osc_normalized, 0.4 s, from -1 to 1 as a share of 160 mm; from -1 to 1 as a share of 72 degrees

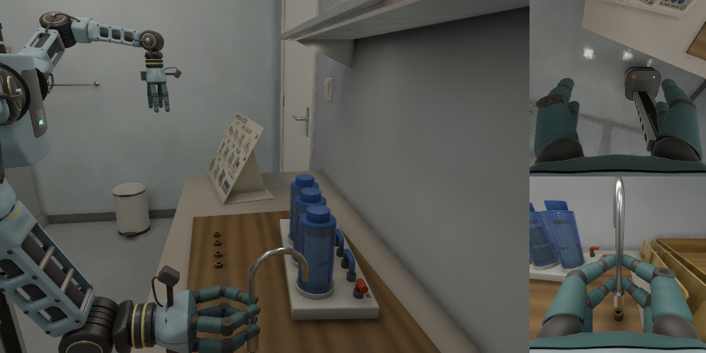R 407 -585 113, 96 -28 -3, -28 -96 0, 3, tips 19 -8 131, 19 11 130, -19 11 131, -19 -9 130. L 447 319 325, 0 0 -100, 0 -100 0, 112, tips 19 66 131, 19 -66 131, -19 -66 131, -19 66 131. Base. Camera 247 -970 470, 42 85 -32, 90 -44 0

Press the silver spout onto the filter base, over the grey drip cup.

[-0.002, 0.000, 0.002, -0.004, -0.007, -0.001, 1.00, 0.000, 0.000, 0.000, 0.000, 0.000, 0.000, 0.000, 0.000, 0.000, 0.000, 0.000, 0.000, -0.001, 0.002, 0.000, 0.000, 0.000, 0.000, -1.00, 0.000, 0.000, 0.000, 0.000, 0.000, 0.000, 0.000, 0.000, 0.000, 0.000, 0.000, 0.000, 0.000, 0.000, 0.000]
